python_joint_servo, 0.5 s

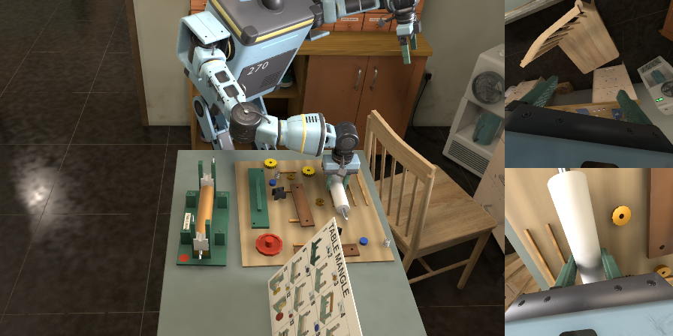R joints 98 18 -82 70 -106 87 87, 588 -105 36, 0 0 -100, -58 -81 0, 43. L joints 132 73 -81 121 -92 104 -109, 444 385 310, 31 15 -94, -42 91 1, 110. Torso joints 423. Base. Camera 1301 -1105 1128, -57 50 -65, 64 77 4
right.servo_j([1.716, 0.308, -1.427, 1.214, -1.848, 1.525, 1.512])
right.gripper.move(0.043)
left.servo_j([2.304, 1.273, -1.410, 2.116, -1.610, 1.808, -1.902])
left.gripper.move(0.110)
torso.move(0.423)
base.move(0.000, 0.000, 0.000)

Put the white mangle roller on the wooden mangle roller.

right.servo_j([1.799, 0.543, -1.353, 1.486, -1.760, 1.661, 1.550])
right.gripper.move(0.033)
left.servo_j([2.304, 1.274, -1.410, 2.118, -1.610, 1.807, -1.902])
